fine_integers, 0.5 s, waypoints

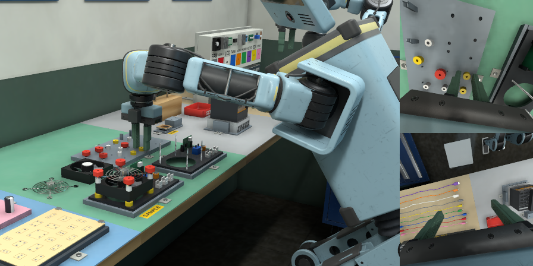R 376 -480 273, 0 0 -100, 0 100 0, 110. L 573 204 29, 0 0 -100, -100 2 0, 25. Base. Camera -185 1335 470, 43 -86 -28, -89 -46 4
37612,-48001,27288,-8,31406,-8,11000,57309,20426,2915,22035,-22389,-66,2530,0,0,0

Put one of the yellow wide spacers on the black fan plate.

37600,-47997,27298,-11,31404,-9,11000,57238,20357,2703,22043,-22391,-57,31,-5,1,0
